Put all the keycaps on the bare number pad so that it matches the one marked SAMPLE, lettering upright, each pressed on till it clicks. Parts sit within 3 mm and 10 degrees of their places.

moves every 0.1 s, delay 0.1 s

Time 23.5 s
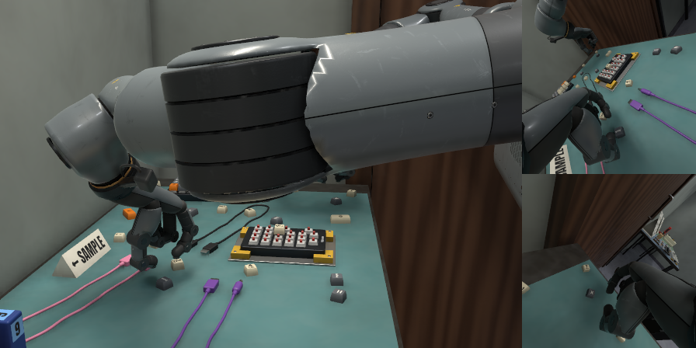C515 R536577510500600500598500519009t517528607i526564609m506544575r487540566e591500525 L465581424500600500449500414015t517476608i526432609m506456575r487460567e496516331

R505511508500498500500
R501506502
hold
R500501499
hold
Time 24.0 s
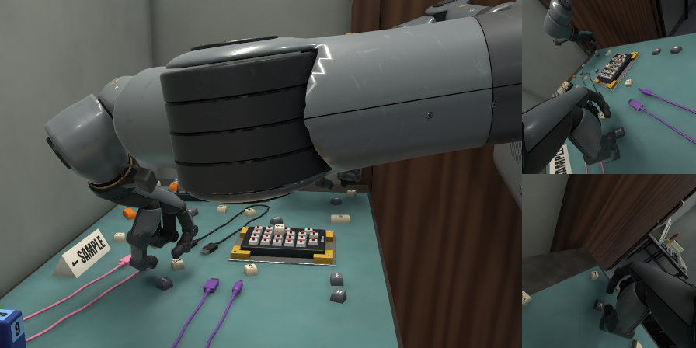C515 R539581515500600500597500524009t517528607i526564609m506544575r487540566e594501525 L465581424500600500449500414015t517476608i526432609m506456575r487460567e496516331

R500500500
hold
L500502500
L499503500
L499505500
L500506500
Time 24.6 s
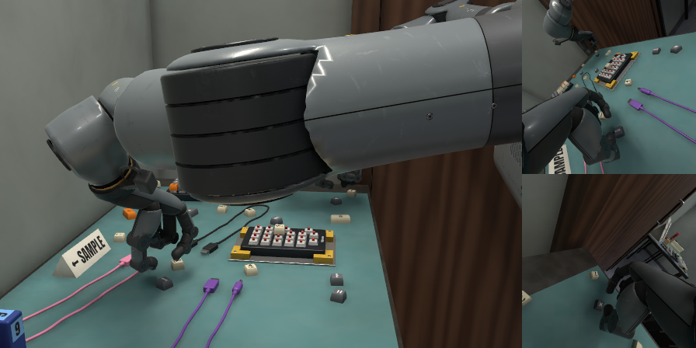C515 R539582515500600500597500524009t517528607i526564609m506544575r487540566e594501525 L465582424500600500449500414015t517476608i526432609m506456575r487460567e496517332

L500506499
L500505499
L500505500
L500506500
L500506500
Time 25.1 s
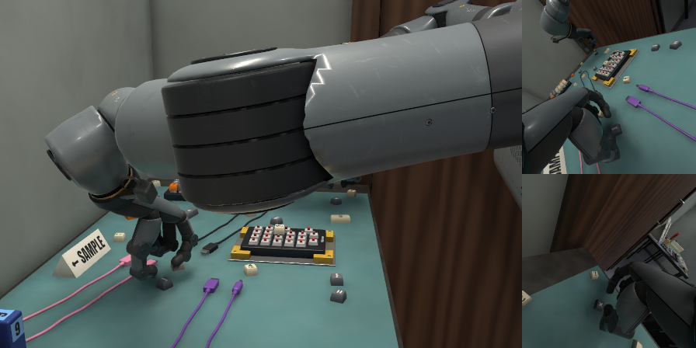C515 R539582515500600500597500524009t517528607i526564609m506544575r487540566e594501525 L465585424500600500449500414015t517476608i526432609m506456575r487460567e496518332

L500506500
L501505500
L501504500
L500503500
L500503500
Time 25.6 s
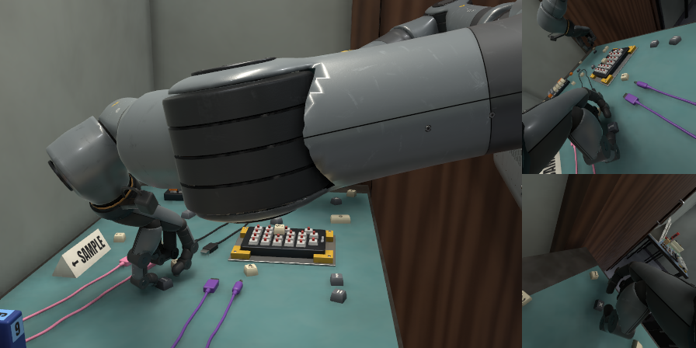C515 R539582515500600500597500524009t517528607i526564609m506544575r487540566e594501525 L465588424500600500449500414015t517476608i526432609m506456575r487460567e496520332

L500503500
L500503500
L500503500
L500503500
L500503499
